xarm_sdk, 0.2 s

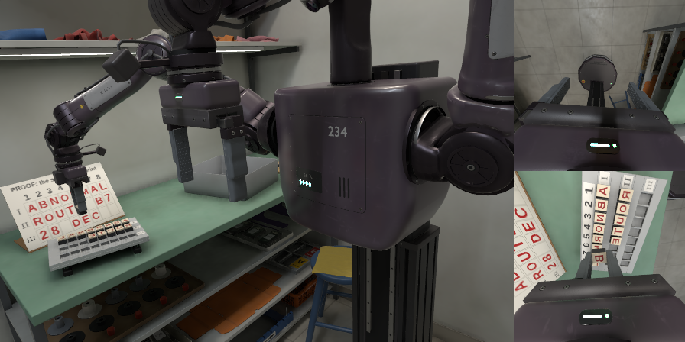R 398 -679 146, 0 0 -100, -6 100 0, 26. L 375 7 344, 0 0 -100, 0 -100 0, 110. Base. Camera 590 368 469, -61 -74 -27, -76 65 -8
right.set_servo_cartesian([398.2, -678.6, 145.8, 180.0, -0.2, -176.8])
right.set_gripper_position(197)
left.set_servo_cartesian([374.6, 7.2, 343.7, -179.9, 0.1, 0.0])
left.set_gripper_position(850)
base.move(0.0, 0.0, 0.0)

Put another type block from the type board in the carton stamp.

right.set_servo_cartesian([427.1, -656.7, 130.5, 180.1, 0.2, -184.3])
right.set_gripper_position(151)
left.set_servo_cartesian([374.6, 7.1, 343.7, -179.9, 0.1, 0.0])
